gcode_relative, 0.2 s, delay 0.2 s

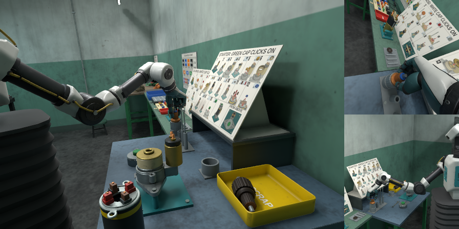R 655 -102 116, -1 0 -100, 93 37 -1, 27, tips 15 28 125, 24 69 126, 6 70 126, -10 40 61, -21 39 55. Base. Camera 56 -832 361, 60 75 -25, 77 -64 -7

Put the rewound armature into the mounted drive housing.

G91 G1 X0.0 Y0.0 Z0.0 A0.0 B0.0 C0.0 S33.6
M100 (middle) 0.0 -1.1 0.1
M100 (ring) 0.0 0.0 1.0
M100 (little) -0.3 0.0 2.9
